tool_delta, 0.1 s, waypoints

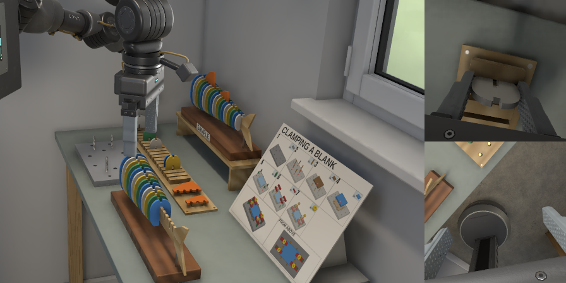R -99 393 995, 0 100 0, -19 0 -98, 110. L -222 793 2149, -5 99 13, 92 0 38, 51. Base. Camera 835, 2 37 93, 100 -7 0

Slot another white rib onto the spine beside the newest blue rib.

R500500500 L501500485500500500494 B500500500
